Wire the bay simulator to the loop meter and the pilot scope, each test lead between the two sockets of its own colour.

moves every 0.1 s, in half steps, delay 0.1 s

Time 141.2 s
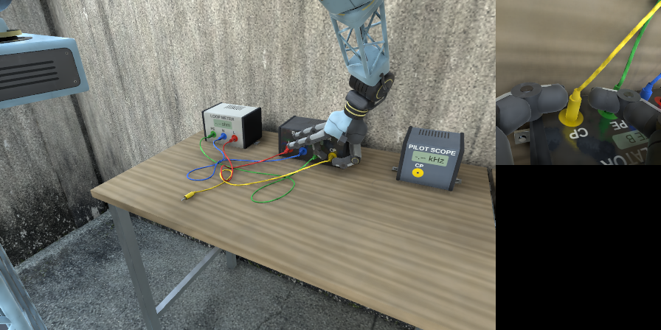C528 R555617466472593524414465538018t500478657i530623659m500520660r470625657e517482378

R503466476
R498448460500506500500
R487444448500516500500
R467458447498538497500
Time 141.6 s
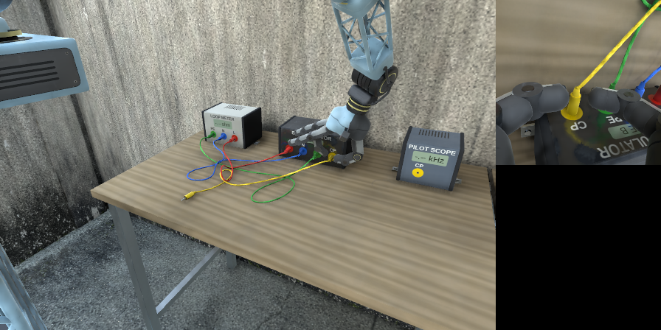C528 R555611462473593524415465539018t500479658i530622659m500520660r470625657e516476373

R446478455495560496500
R434492466492572496500
R433498469490576497500
R433500469489576498500
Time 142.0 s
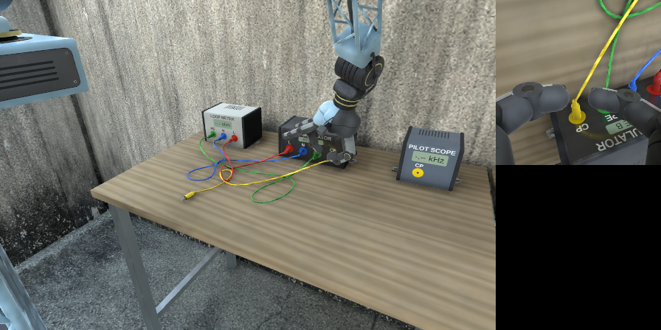C528 R546606452486595529434469568017t500479658i530622659m500520660r470625657e512456367

R437498467490576500500
R438496468490574500500
R438498468490572503500
R437500471488574504500
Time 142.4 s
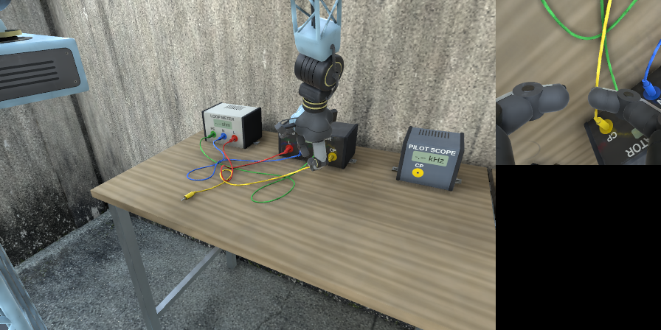C528 R532606445503597525484475596017t500479658i530622659m500520660r470625657e503432390

R436500469489574505500
R436498469489574505500
R437498467489576505500
R437500467490576507500
